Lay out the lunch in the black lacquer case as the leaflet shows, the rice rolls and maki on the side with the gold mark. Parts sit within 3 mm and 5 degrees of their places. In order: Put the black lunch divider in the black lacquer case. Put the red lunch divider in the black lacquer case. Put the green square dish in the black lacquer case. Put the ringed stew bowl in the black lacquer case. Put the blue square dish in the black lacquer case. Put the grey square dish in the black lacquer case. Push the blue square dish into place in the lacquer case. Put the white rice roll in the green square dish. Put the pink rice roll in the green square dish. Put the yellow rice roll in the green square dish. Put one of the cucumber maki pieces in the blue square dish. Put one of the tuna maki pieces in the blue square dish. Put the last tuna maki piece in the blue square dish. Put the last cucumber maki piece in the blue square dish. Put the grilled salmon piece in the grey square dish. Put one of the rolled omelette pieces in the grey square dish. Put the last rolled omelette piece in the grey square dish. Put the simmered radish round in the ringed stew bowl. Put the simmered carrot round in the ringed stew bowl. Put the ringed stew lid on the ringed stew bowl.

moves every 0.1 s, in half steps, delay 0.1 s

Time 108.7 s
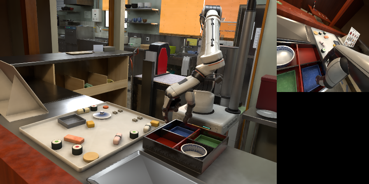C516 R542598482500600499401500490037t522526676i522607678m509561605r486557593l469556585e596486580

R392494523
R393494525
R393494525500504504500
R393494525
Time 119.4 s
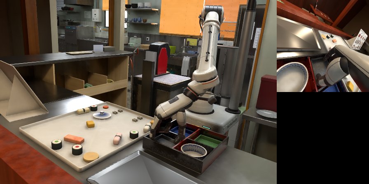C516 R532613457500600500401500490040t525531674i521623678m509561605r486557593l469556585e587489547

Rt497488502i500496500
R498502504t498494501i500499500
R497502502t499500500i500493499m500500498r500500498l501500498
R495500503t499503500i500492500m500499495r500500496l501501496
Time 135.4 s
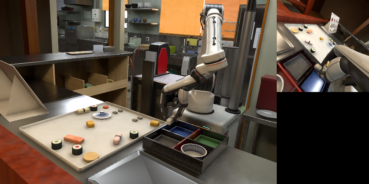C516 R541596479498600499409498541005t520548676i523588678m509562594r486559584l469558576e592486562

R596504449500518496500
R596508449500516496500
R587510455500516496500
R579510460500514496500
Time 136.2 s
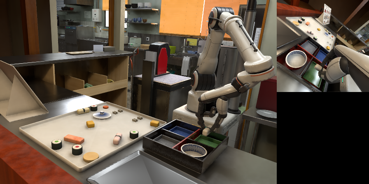C516 R574598461499600500420500559005t518548677i523588678m509562594r486559584l469558576e596491541

hold
hold
R499498503
hold
hold
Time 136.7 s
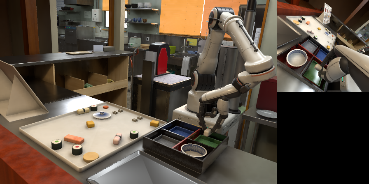C516 R574599461500600499419501559005t518548677i523588678m509562594r486559584l469558576e596491540

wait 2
R496518500500498500500
R494538499
R496546500500498500500
R498540501
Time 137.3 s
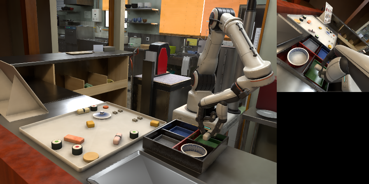C516 R573604461500600500419500558005t518548677i523588678m509562594r486559584l469558576e596492538

R499530503
R499518503
R499508503
hold
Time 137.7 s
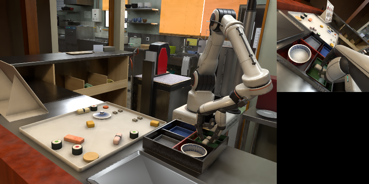C516 R573611461500600500418500558005t518548677i523588678m509562594r486559584l469558576e596493535

R499498503
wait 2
Rt501503499i500498499
Rt499500500i500499500
Rt500499500i500501500
Rt500498500i500502500
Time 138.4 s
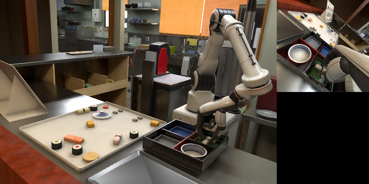C516 R573611461500600499418501558007t518547677i523588678m509562594r486559584l469558576e596493535

Rt501498500i500502500
Rt501497500i500503500
Rt501492500i499506500m500500503r500500503l500499502
Rt502493500i499504500m500498505r500501504
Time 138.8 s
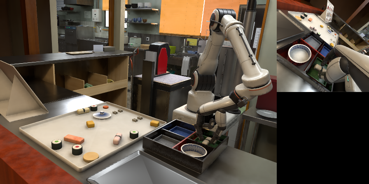C516 R573611461500600499418501558011t519544677i523591678m509562594r486559584l469558576e596493535

Rm500497506r500501505l500499502
Rm500498505r500500503l501500502
Rt501500500m500500503r500500503l501500502
Rm500501503r500499502l501500502
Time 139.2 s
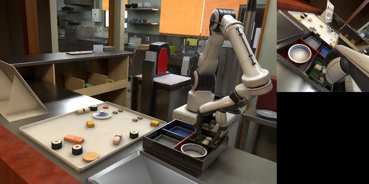C516 R573611461500600499418501558017t521538677i522595678m509559601r486559590l469557579e596493535

Rr500499502l500500502
Rm500501502r500499502l500500502
Rm500501502r500499502l500500502
R499486503l501500502
R499464503m500501502r500499501
R492446503500496500500t500494500i499505500l501499501
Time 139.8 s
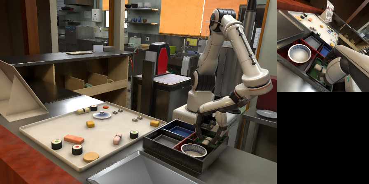C516 R573610461500600500418501558018t521538677i522595678m509561604r486558593l469557583e596493535

R478444502500488500500t500488500i499511500l500499501
R462458503500480500500t500484500i499516500l500499501
R451476505500472500500t500484500i500516500
R447490505500466500500
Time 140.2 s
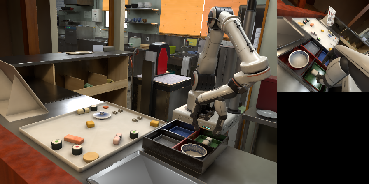C516 R567598461501600499412501548039t521525677i521609678m509561605r486557594l469555584e594490545

R442494506501464502500
R439494505499464503500
R441492504498464501500
R442492506498464501500
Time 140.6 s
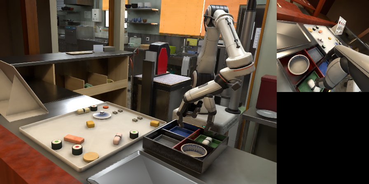C516 R556597461501600500403501526050t521517677i521616678m509561605r486557594l469555584e593488551

R439494505498464501500
R441494504499466503500
R441494504499466503500
R442496506497464502500
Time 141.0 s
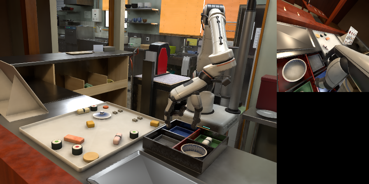C516 R544596462501600501400501499051t521517677i521616678m509561605r486557594l469555584e592487559

R442498506497464502500
R442498506498466501500
R442500506498466501500
R441502504497464502500
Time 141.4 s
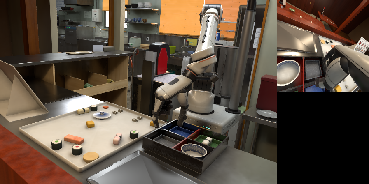C516 R531596462501600501404501472051t521517677i521616678m509561605r486557594l469555584e591486564

R444502505498464501500
R446504504498466501500
R446504504498466501500
R448504504497468499500
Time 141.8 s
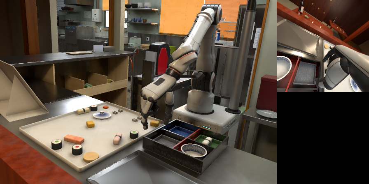C516 R517597463501600501417501444051t521517677i521616678m509561605r486557594l469555584e589486564

R453502504496472500500
R455504504496474500500
R459504502498476501500
R459506502498476501500
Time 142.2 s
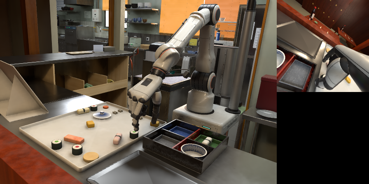C516 R506598464501600501431501427051t521517677i521616678m509561605r486557594l469555584e585487560

R461504501497476499500
R457506503497476499500
R454506503497474499500
R453506504497470499500
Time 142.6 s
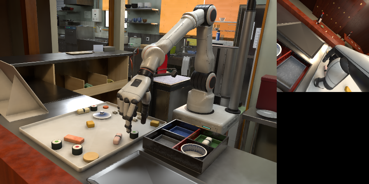C516 R498599464500600501444501417051t521517677i521616678m509561605r486557594l469555584e580488557

R448506504496466500500
R446508504497466502500
R448508504498468501500
R455506504499474498500
